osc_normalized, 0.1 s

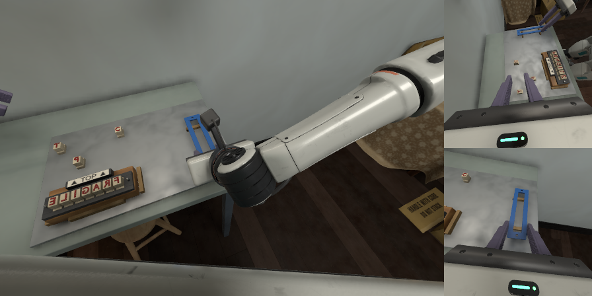R 420 56 47, 64 30 -71, 42 -91 0, 51. L 421 487 194, 29 -60 -74, -90 -43 0, 34. Base. Camera 144 4 442, 59 3 -80, 5 -100 0

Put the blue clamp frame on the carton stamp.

[0.001, 0.005, 0.109, 0.001, -0.002, 0.053, 0.36, 0.000, 0.000, 0.000, 0.000, 0.000, 0.000, 0.47, 0.000, 0.000, 0.000]
